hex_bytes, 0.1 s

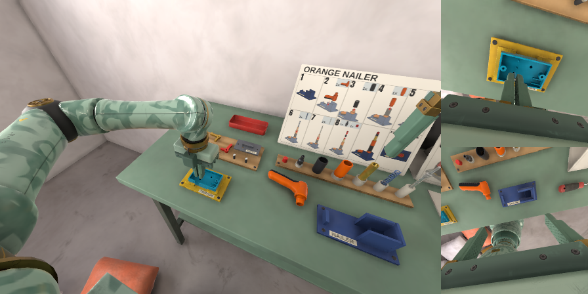R 321 169 154, 0 100 -1, 92 -1 -40, 110. L -64 399 305, -1 100 0, 92 0 -40, 4. Base. Head 24 43. Camera 449, 0 69 73, 100 0 0

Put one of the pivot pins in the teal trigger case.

80080080080080080000080380081F800800800FFF800800800800800
